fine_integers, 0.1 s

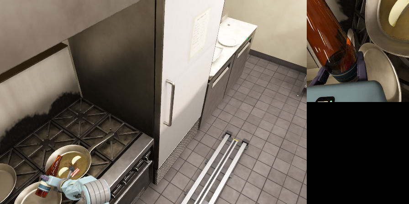R 252 603 165, -9 94 -32, 44 -25 -86, 58. Base. Camera -2 -236 1435, 59 40 -70, 57 -82 1
25227,60251,16539,-18385,-4869,-2293,5833,0,0,0

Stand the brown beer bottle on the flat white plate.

27387,56170,17710,-17917,-5872,-3648,4857,5,7,0
